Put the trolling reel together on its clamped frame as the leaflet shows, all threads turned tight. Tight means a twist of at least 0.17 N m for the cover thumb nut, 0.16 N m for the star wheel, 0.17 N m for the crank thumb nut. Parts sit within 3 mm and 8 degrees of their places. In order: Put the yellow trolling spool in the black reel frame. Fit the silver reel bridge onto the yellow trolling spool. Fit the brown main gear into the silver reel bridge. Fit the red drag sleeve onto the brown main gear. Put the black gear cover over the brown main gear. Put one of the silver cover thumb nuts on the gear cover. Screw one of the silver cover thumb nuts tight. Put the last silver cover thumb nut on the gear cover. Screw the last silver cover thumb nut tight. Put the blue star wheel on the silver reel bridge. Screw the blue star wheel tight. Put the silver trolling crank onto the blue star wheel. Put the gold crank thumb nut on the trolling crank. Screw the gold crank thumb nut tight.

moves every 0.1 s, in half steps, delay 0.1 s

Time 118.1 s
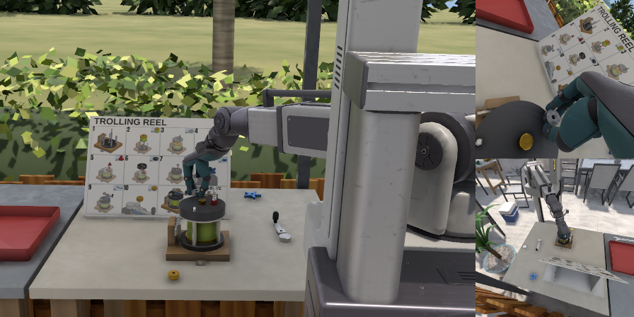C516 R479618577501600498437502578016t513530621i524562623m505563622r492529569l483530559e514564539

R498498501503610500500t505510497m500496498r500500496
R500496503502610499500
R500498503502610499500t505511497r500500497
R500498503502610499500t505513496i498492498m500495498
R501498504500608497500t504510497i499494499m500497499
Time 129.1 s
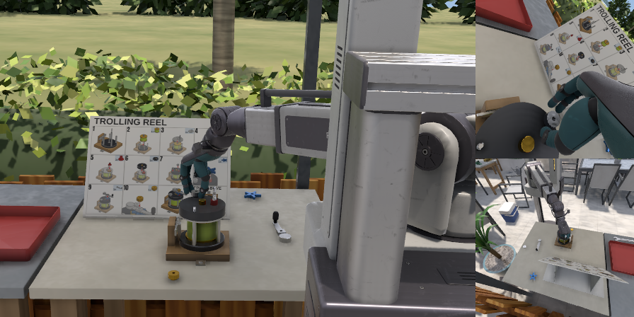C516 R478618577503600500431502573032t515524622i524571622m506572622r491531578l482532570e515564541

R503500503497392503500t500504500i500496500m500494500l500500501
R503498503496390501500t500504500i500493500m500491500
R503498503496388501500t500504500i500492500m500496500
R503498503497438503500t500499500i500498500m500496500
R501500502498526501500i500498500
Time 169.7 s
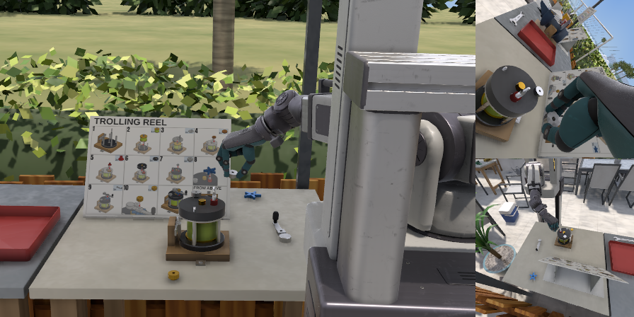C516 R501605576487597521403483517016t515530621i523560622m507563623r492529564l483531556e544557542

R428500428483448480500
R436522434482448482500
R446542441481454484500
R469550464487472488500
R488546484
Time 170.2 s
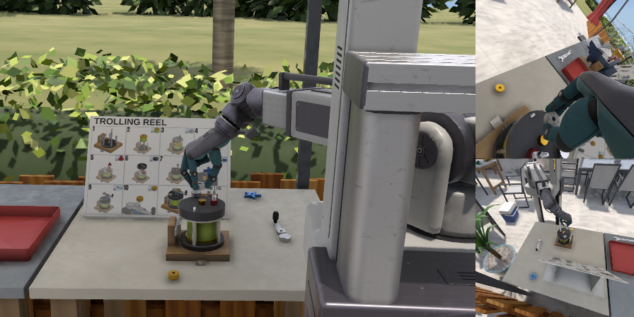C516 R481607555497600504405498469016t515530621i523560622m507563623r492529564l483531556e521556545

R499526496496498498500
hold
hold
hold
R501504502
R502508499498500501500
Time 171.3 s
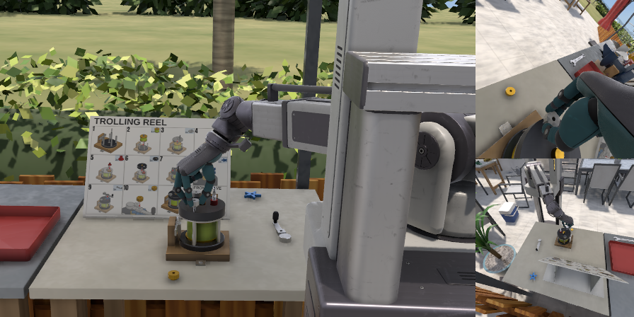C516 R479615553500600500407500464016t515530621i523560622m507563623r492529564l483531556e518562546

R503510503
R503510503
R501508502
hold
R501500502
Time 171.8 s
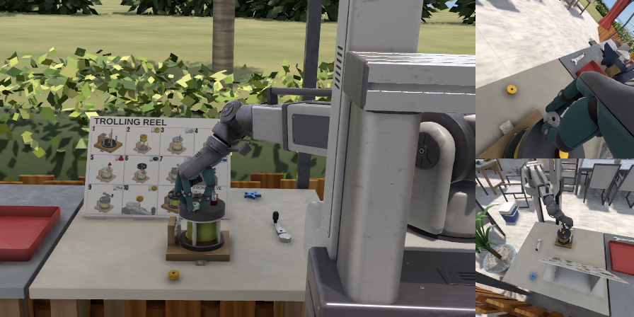C516 R479617553500600500407500464016t515530621i523560622m507563623r492529564l483531556e518564546

hold
R501500502500508500500
R501500502502544499500t501513496i499496499
R498500501502580499500
R498500501501598502500
R500500503501602502500t501512496i500497499m499493497
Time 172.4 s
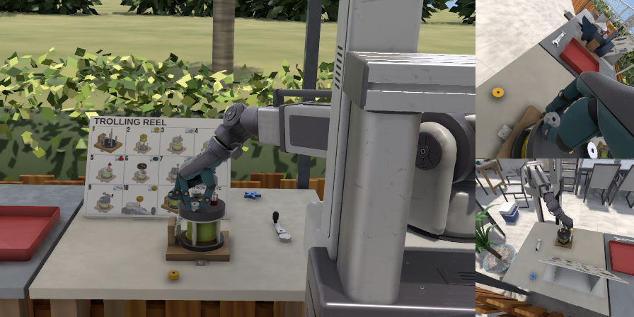C516 R479617553501600500400501504017t514529622i523559622m507563623r492529564l483531556e520564538

R501500502501602502500
R498500501501596502500
R498500501501596502500t502511497
R498500501503598500500
R498500501502598499500
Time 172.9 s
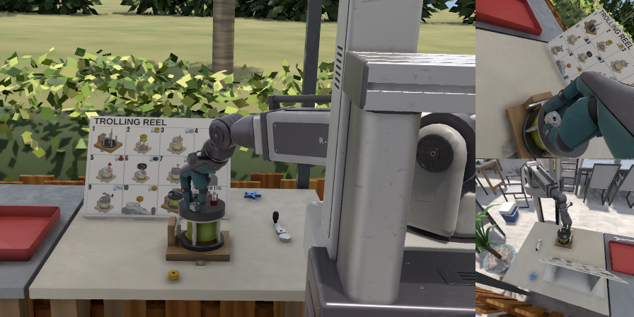C516 R478617553500600499444501583016t513530621i524559622m506564623r492529564l483531556e516563517

R500500503502602499500
R501500504502602499500
R501500504500604497500
R501500504499604498500t503509498m500490497
R501500504499602498500
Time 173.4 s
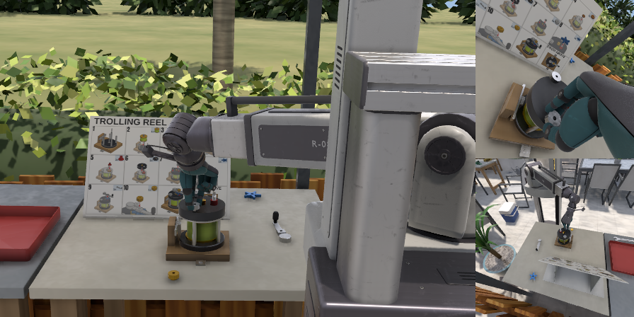C516 R478617554499600500537500593016t514531621i524560622m506565623r492529564l483531556e495564512

R503500503499602498500
R501502502499602498500t502507498m500493498
R501502502497570497500t501503499i500499500m500497499r500500499
R500500500497528497500t499500500i500499500m500500499r500500501l501500500
R500500500t500499500i500501500m500500499r499500500l499500500
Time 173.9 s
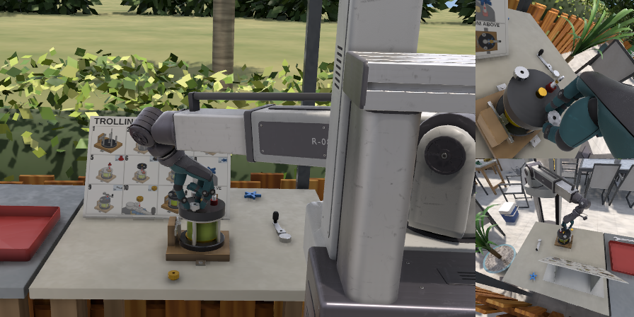C516 R479617554500600501591500542017t514531622i524560622m506566624r492529564l483531556e475564524

Rt500499500m500500499r500500499l499500500
Rt500498500i499500500m499500500r500500499l500500501
Rt500497500i499502500m500501500l501500500
Rt500494500i500509501m500505500r500500503l501500503
Rt501495500i499510499m500506499r500501505l500500504
Ri499509499m500503499r500501505l500500507
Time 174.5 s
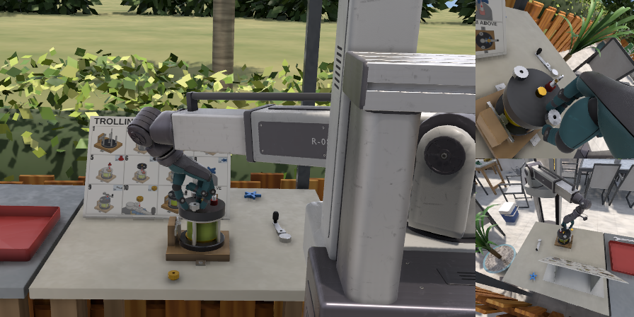C516 R478617554500600500592500539025t514527622i524566623m506570623r492529565l482531557e475565525

Ri500502499m500499500l500501509
Rr500501503l500501505
Rr500501503l500501503
Ri500499500r500501503l500501502
Rr499501503l500501502
Rr499501503l500501502
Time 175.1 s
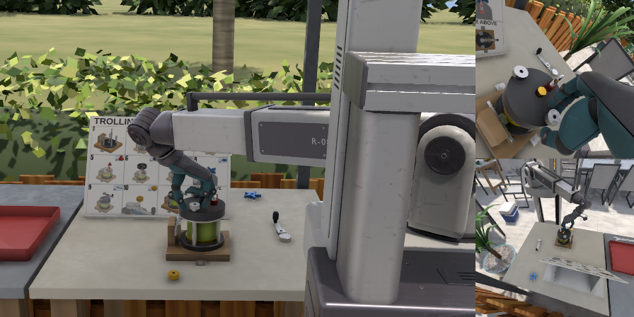C516 R478617554501600500592500539032t515524622i524572623m506571623r492531574l482532566e475565525

hold
R501500502500496500500r500500502l500500501
R501500502500462500500
R501500502498420501500l501500503
R503498500498398501500
R502498499500392500500l500500501
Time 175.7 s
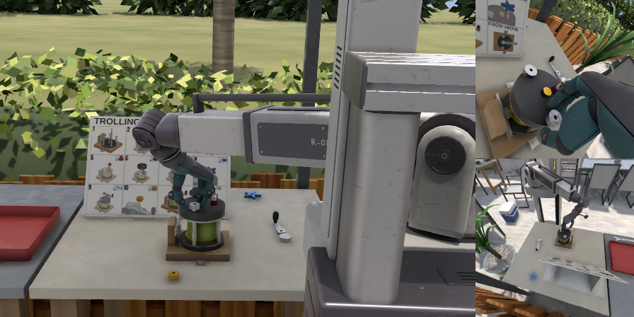C516 R478618554500600499576500565032t515524622i524571623m506571623r491531578l482533569e480564520

R502500499501390502500l500500501
R502500499500390503500
R504498499500390503500
R504498499500388503500
R503498500500394503500
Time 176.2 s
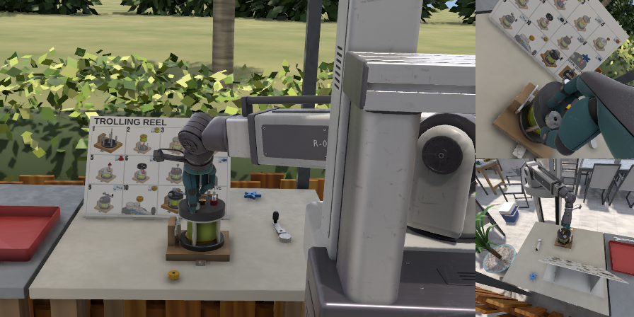C516 R478618554502600498483502599032t515524622i524571623m506571623r491532578l482533570e505564512

R504498502500400503500
R505498503500400503500
R503498503500398503500
R503498503497396503500
R503498503497392503500
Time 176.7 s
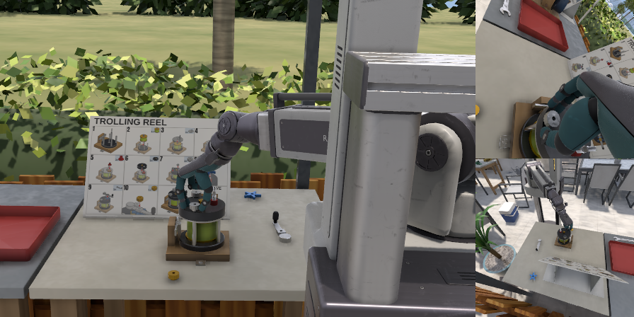C516 R479618553503600500409502542032t515524622i524571623m506571623r491532578l482533570e520563526

R503498503497390503500t500503500i500499500m500496500
R503498503496390501500t500506500i500496500m500495500
R503500503496388501500t500504500i500492500m500495500
R503500503496390501500t500500501i500492500m500495500
R500498503497440500500t500498500i500497500m500496500
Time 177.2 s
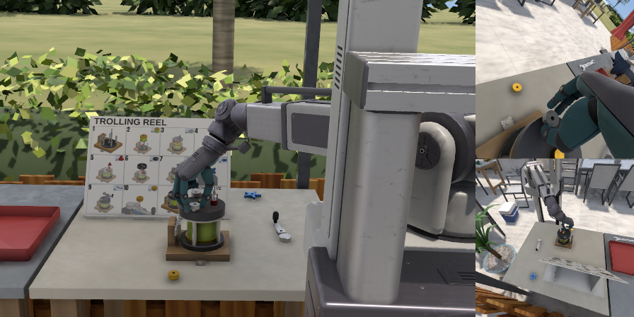C516 R479618553501600501418502443024t515527622i524567623m506566623r491532578l482533570e513564551

R500498503497526500500t500501500m500499500
R503500500499586498500t501511497i499497499m500496498r500499498l501500499
R504498499500606500500t502520493i499492498m500492496r500499496l501499496
R503498500501610502500t504528489i498487497m499487495
R500498500501610502500t505529487i498486496m499486494r500499496l501499496
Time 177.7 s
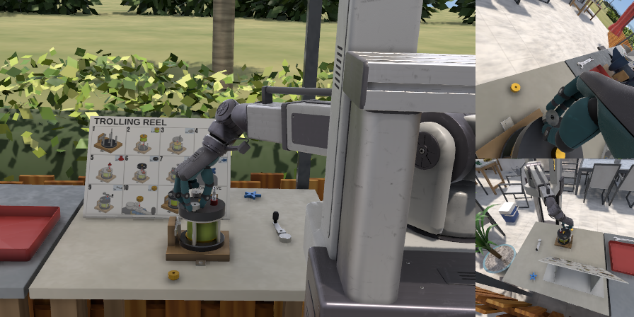C516 R479618553502600500406502465018t514529621i524563622m506562622r491531577l482532568e517564546

R500498500501606502500t506530487i498486496r500499496l502500496
R502498499503606503500t507527488i498487496m500488494r500499496l502500496
R500498497504602502500t507523491i498489497m500490496r500499496l501500496
R499498498503600500500t507520492i498491497m500492496r500499496l500499496
R497498500501602502500t507516494i498493498m499493497r500499496l500499496
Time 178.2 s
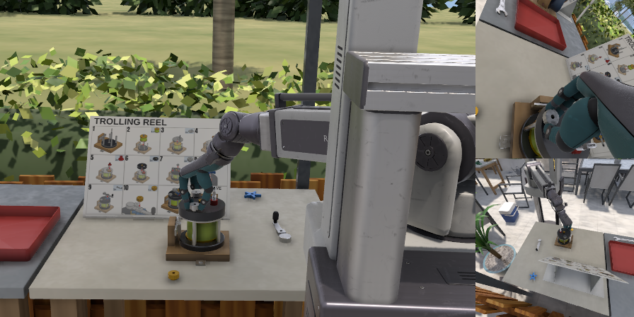C516 R479618554502600499420502560016t512531621i524562623m506561622r491530571l484531562e520564522

R497498500503604500500t506513495i498494498m500494497r500499496l500500497
R497498500503606500500t506512496r500500496
R497498503503608500500t506514495i499492498m500493497r500500496
R497498503502610499500t506518493i499489497m499490496
R497498503502608499500t506522492i498488497m499489496r500500497
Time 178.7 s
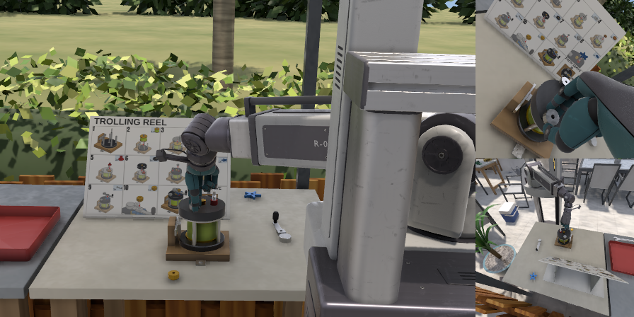C516 R479618554500600499496501600017t514530621i523563622m506562622r492529566l483531557e501564511

R498498504502608499500t504515495i499492498m500493497r500500498
R500498506500608497500t501503499i500498499m501499499r500501500
R500498506499598498500t500499500i500501500m501501500r500500501
R500498506499558498500m500501500
R500498503499512498500t501499500i500502500m500501500
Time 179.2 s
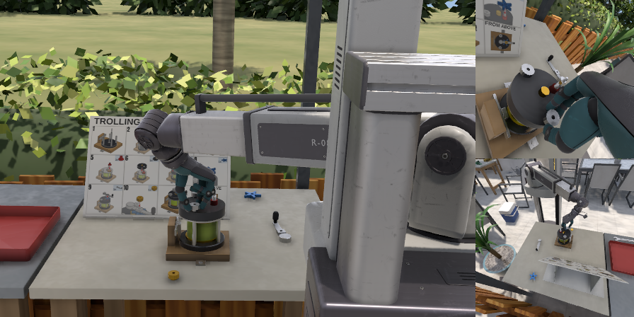C516 R479618554500600500587500550019t513529621i524563622m506564622r492529566l483531557e478565522

R501500502499454498500t501499500i500502500
R500500500500410500500t501496500i500504500m500503499
R500498500500392500500t500496500m500503499
R502498499500388500500m500503500
R502498499498388501500t501499500i500502500m500503500r500501504l500500502
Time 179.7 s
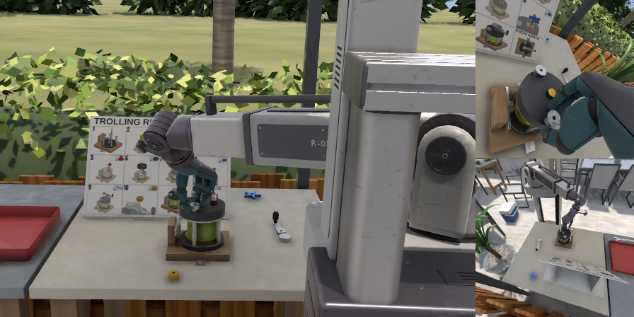C516 R479618554501600499555500583027t514525621i523567622m506567622r492528566l483531557e487564515

R502498499500390503500m500502501r500501506l499500509
R502498499500392503500i500502501m500502501r500501506l499500506
R503498500500392503500l500500505
R503498503500396503500t500500501i500501500r500501503l500501502
R503498503500400503500r499502505l500502506
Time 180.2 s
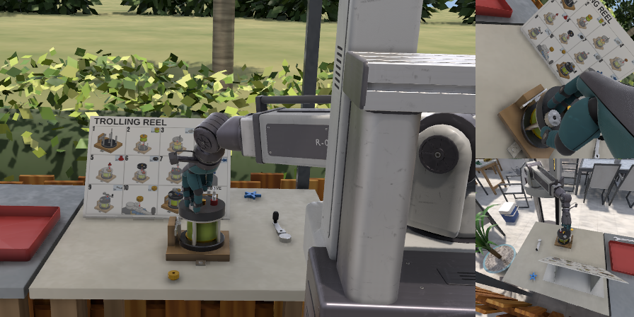C516 R479618553502600499456502590031t515524621i523570623m506571623r492530573l482531564e512563514

R503498503500400503500l500501506
R504498505498396504500l500501502
R503498503497394503500l500500502
R500498503497390503500t500502500m500498500
R500498503497390503500t500506500i500497500m500495500
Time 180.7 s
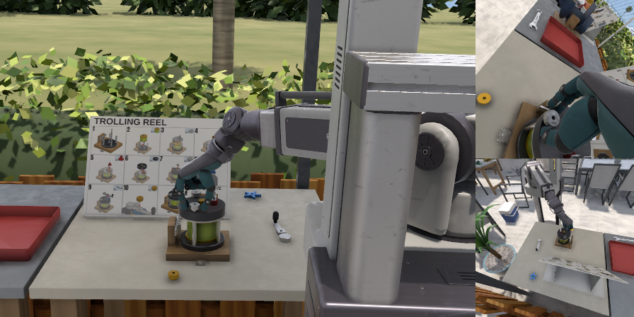C516 R479618553502600500401502515031t515524622i523571623m506571623r491532578l482532569e521564533

R501498504496392501500i500493500m500495500
R503500503497390500500t500501500i500496500m500495500
R500500503497400500500i500496500m500495500
R500498503497472500500t500504499i500499500m500499499
R501498502497558500500t501515496i499495499m500496498r500499497l501500499
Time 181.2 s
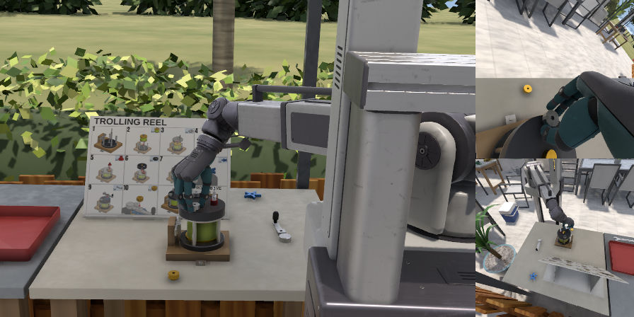C516 R479618553500600502435502424022t515527623i524565623m506564623r491532579l482532570e508564556

R504498499497600500500t502524492i499491498m500492496r501499496l501499496
R503498500498608501500t505527489i499489497m500489496
R502498499501608502500t506524490m500491496r500499496l501499496
R500498497501608502500t507523491i498489497m499490496r500499496l501500496
R500498497501608502500t507521492i498490498m499491497r500499496l501500496
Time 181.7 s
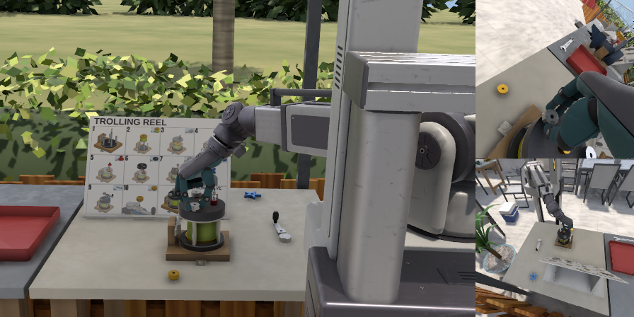C516 R479618554502600500401502483016t512531622i524563623m506562622r492531575l483531566e520564539

R499498498501604502500t507518493i498492498m500492497r500499496l501500496
R497498497501602502500t507516494i499493498m500494497r500499496l501500496
R497498497503600500500t506514495i499494498m500495498r500499496
R496498498503602500500t506512496m500496498r500499496l500500497
R497498500503604500500i499494499m500495498r500500496
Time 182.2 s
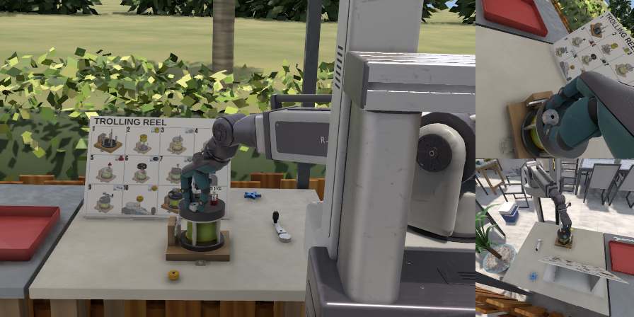C516 R479618554501600498439502579017t512531622i524563623m506562622r492529569l484531559e516564517

R496498501503608500500t507514496i499493499m500494498r500500496
R497498503503608500500t507517494i499491498m500492497
R497498503502610499500r500500497
R497500505502610499500t507515495i499493498m500493497
R497500505502610499500t503507498i499497499m500497499r500500499
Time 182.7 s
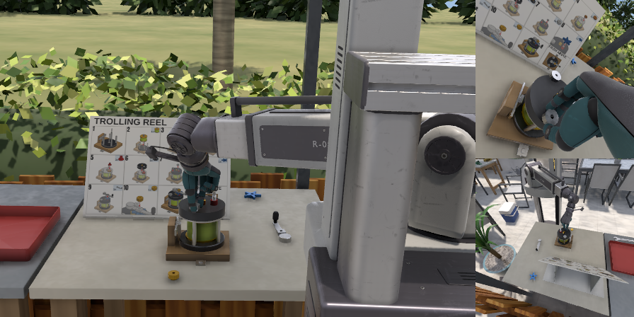C516 R480618554500600499524501597016t513531622i524563623m506562622r492529565l483531557e494564512

R497498505499608498500t500501500i500501500m500501500r500500501
R498498507499584498500t500499500
R500500506499544498500i500501500m500501500
R501500502499514498500
Rt501499499i500502500m500501499
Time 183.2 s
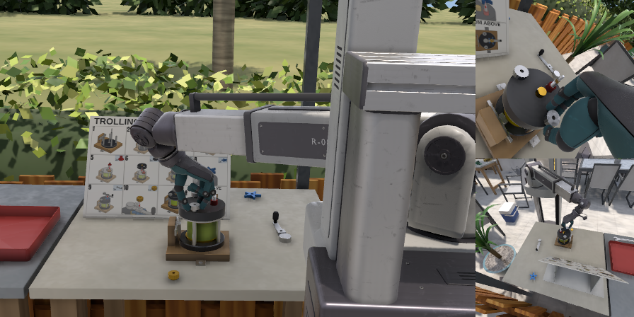C516 R479618554500600500590500543020t512529622i524564623m506564623r492528566l483531557e476565524

R501500502500502500500t501495499i500505500m500505499r500500501l500500502
R503500503t502495500i500506500m500507500r500500504l500500506
Rm500505501r500500505l500499507
Rm500502501r499502507l499501508
R501498502500490500500t501500500l499501505
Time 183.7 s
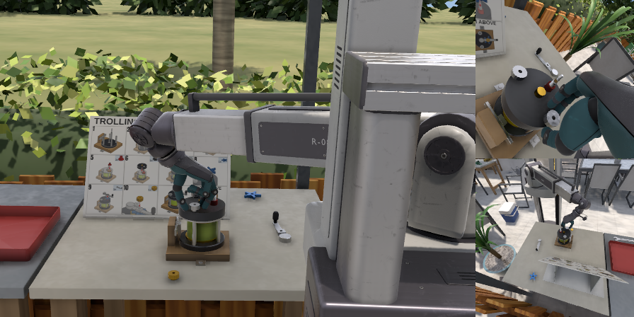C516 R479618554500600500592500539031t514524622i524570623m506571622r492528570l483530562e475565525

R501498502500450500500r499502505l500501503
R500500500500410500500l500501502
R502498499500394500500l500501502
R502498499500390500500l500501504
R502498499500390500500r500500501
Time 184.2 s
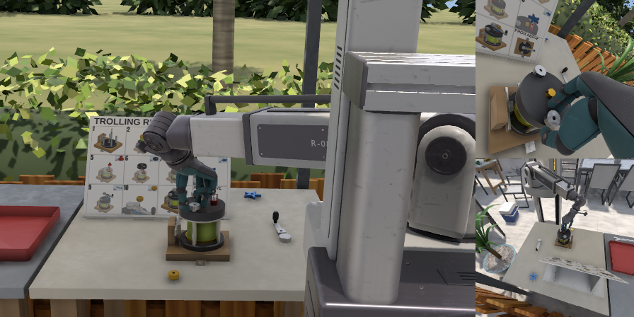C516 R479618554501600500565500576032t515524622i524571623m506571623r491531577l482532567e487564515

R502498499501392502500
R502498499500392503500
R503498500500392503500
R504498502501396502500r500500499
R504498502501404502500
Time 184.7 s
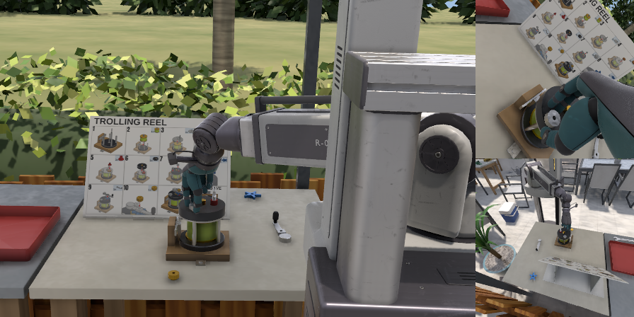C516 R479618553502600499458501591032t515524622i524571623m506571623r491531579l482532570e511564514

R503498503500402503500
R503498503497402503500
R503498503497398503500
R503498503497394503500t500499500i500502500
R501498504498392501500t500503500i500498500m500496500
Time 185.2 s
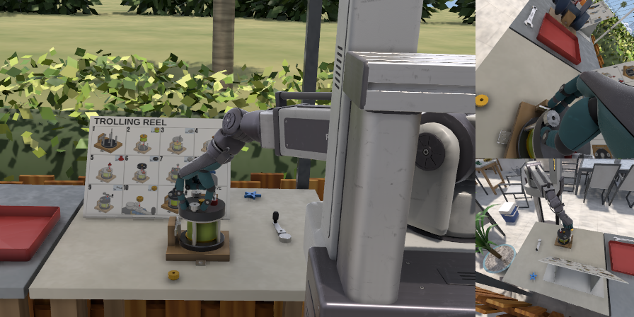C516 R479618553502600501404502529032t515524622i524571623m506571623r491531579l482532570e521564531

R500498503497392500500t500504500i500494500m500495500
R501500502497390500500i500491500m500495500
R503500503497390500500t500504500i500497500m500495500
R501498504494448500500t500499500i500496500m500495500
R500498503494536500500t501504499i500499500m500498499
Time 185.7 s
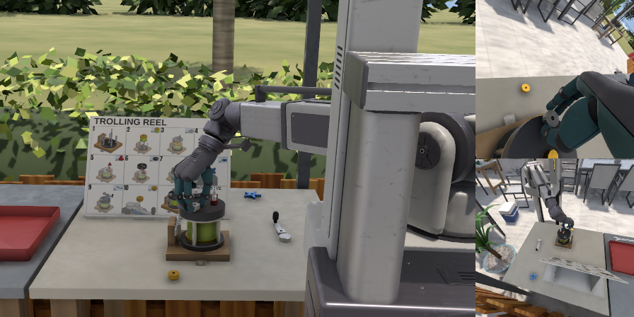C516 R479618553500600503425502433023t515527622i524565623m506566623r491531579l482532570e509564555

R503500500498590501500t502516495i499493498m500494497r500499496l501500498
R503498500500606500500t503528489i498487496m499488494l501499496
R502498499500610500500t504530486i498485495m499487493r500499496
R500498500501610502500t505529487m499486494r500499496l501499496
R500496500503608503500i497486496r500499496l502500496
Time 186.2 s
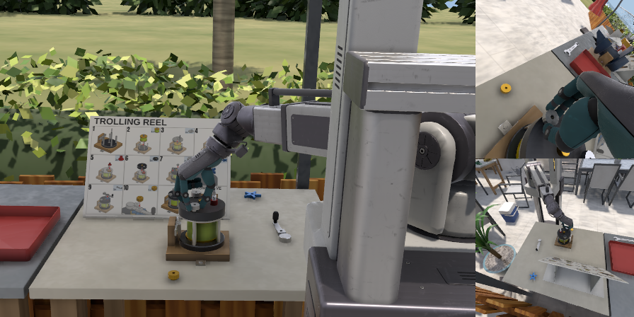C516 R479618553502600500401502487016t513531621i524562622m506561621r491530575l483531566e520564541

R499496498503606503500t506527488i497486496r500499496l501500496
R499498498501602502500t506524490i498488497m500488495r500499496l501500496
R497498500501602502500t506520492i499490497m500491496r500499496l500499496
R497498500503602500500t505515495i499493498m500493497r500499496l500500497
R497498500503604500500t505513496i498494499m500494498r500499496l500500498
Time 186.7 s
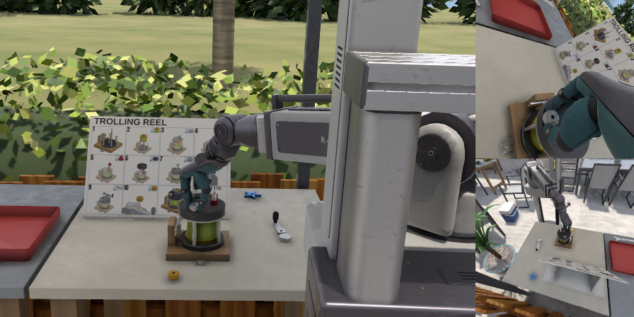C516 R479618554501600499435501576016t513531621i524562623m506562622r491529570l484531560e517564518

R498498501503608500500t505511497i498494499m500494498r500500496l500501498
R497498503503610500500t506512496m500493497
R498498504502610499500r500500497
R500498503500608500500r500500497
R500500503500608500500t503508498i500496499m500496499r500500499
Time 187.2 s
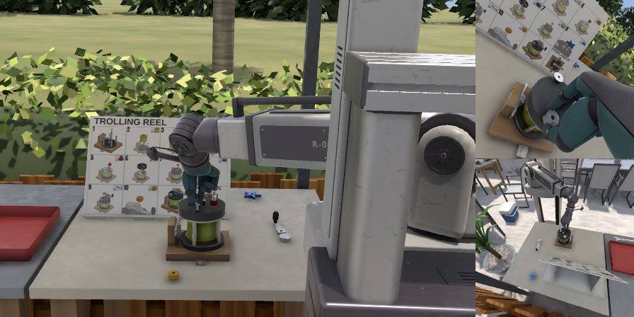C516 R479618554500600500529500596017t514530621i523562623m506562622r492528565l483531556e495564512

R498500504499608498500t500501500i500499500m500499500r500500501
R498498504499594498500t499500500i500501500m500501500
R500498503500556497500m500501500
R501500502499506498500t500499499i500501500m500500499
R501500502499448498500i500502500m500500499
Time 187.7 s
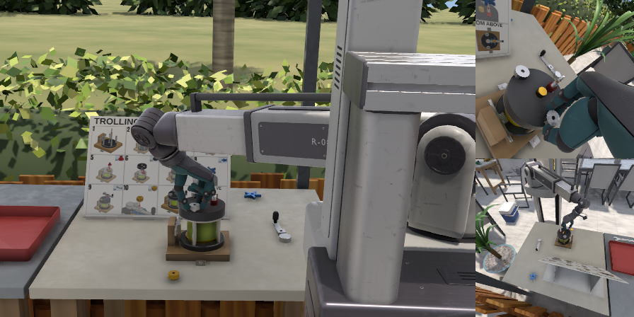C516 R479618554500600501591500542020t513529622i524563623m506565623r492528566l483531556e476565524

R501500502499406498500t500496500i499506501m500503500
R500498500499392498500t501495501i500508500m500506500r500500503l500499505
R499498498500390500500i500506500r500500505l499500509
R502498499501390502500t501499500i500502499m500503500r500502508l500499508
R503498500501392502500t501500500i500500499l500501507
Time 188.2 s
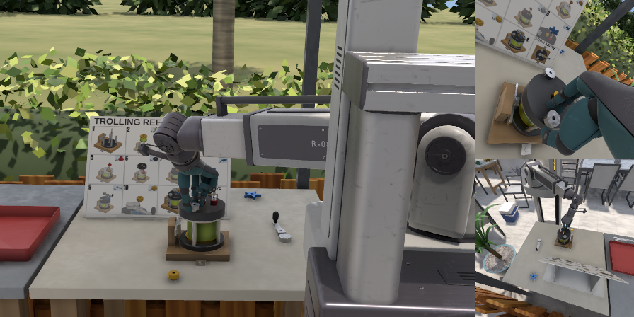C516 R479618554501600499534500594031t514524622i523571624m506570622r492528569l483531561e493564513

R502498499500390503500r500502505
R503498500500394503500l500502504
R504498502501398502500r500501502l500501502
R503498503500404503500l500501502
R503498503500404503500l500500502
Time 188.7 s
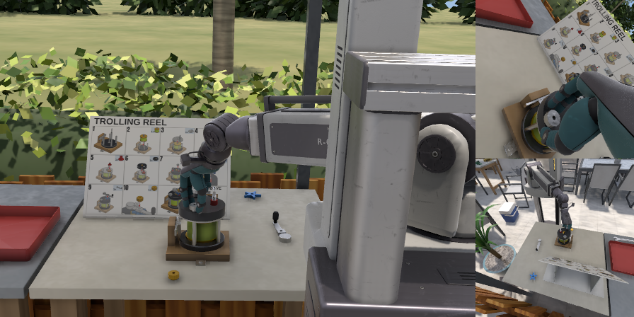C516 R479618553502600500439501579032t515524622i523571623m506571622r492531577l482532568e516564516

R503498503500402503500
R503500503498396501500
R501500504497392500500t500501500
R501498504496390501500t500504500i500497500m500496500
R501498504496390501500t500505500i500493500
